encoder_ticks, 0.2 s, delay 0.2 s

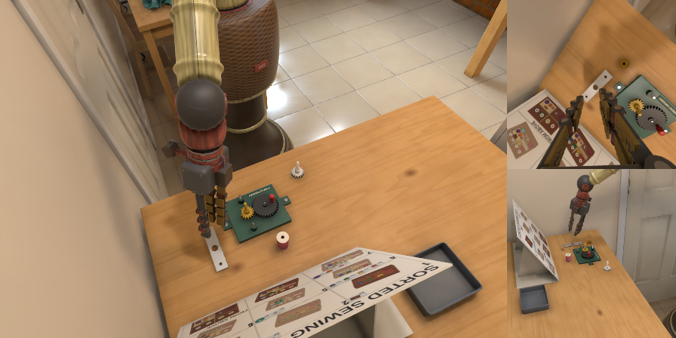R joints 37 48 18 60 -10 41 -58, 673 -516 107, 13 -24 -96, -46 85 -27, 31. Torso joints 250. Camera 1016 -604 714, -52 32 -79, 62 78 -9
2464,2597,2248,2725,1929,2509,1390,31,250

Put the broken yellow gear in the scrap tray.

2387,2414,2388,2898,1538,2320,1366,28,250
